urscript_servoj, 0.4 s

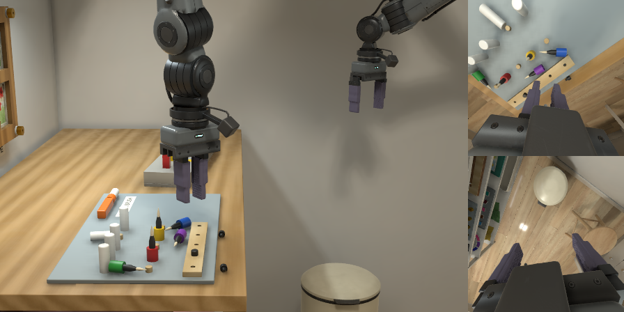R joints -58 12 -3 122 -8 -63 29, 80 -250 139, 0 0 -100, -17 -99 0, 94. L joints -36 81 -58 93 5 -10 74, -12 541 97, 0 0 -100, -18 -98 0, 24. Torso joints 697. Base. Camera -761 1309 437, 63 -74 -25, -76 -65 0
servoj([-1.0049, 0.2096, -0.0605, 2.1327, -0.1430, -1.1078, 0.5093]) # right
rq_move(0) # right
servoj([-0.6244, 1.4138, -1.0206, 1.6234, 0.0808, -0.1807, 1.2934]) # left
rq_move(191) # left
set_torso([0.697])
set_base([0.000, 0.000, 0.0000])

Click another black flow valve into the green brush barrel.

servoj([-0.6469, 1.2914, -1.0695, 1.3245, 0.1614, 0.0234, 1.1183]) # left
set_base([0.000, 0.000, -0.0002])
